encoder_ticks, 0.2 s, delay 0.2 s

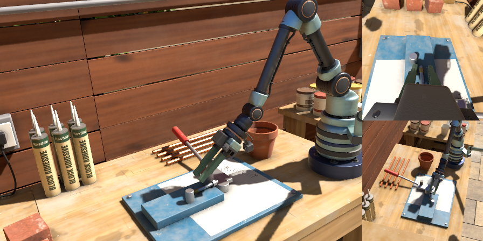R joints -34 25 130 -22 -5, 407 271 84, 61 41 -68, 60 -80 6, 24. Camera 218 1070 561, 26 -90 -35, -97 -25 -8
1665,2329,3531,1795,1993,24

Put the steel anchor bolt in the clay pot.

1665,2381,3510,1764,1993,24
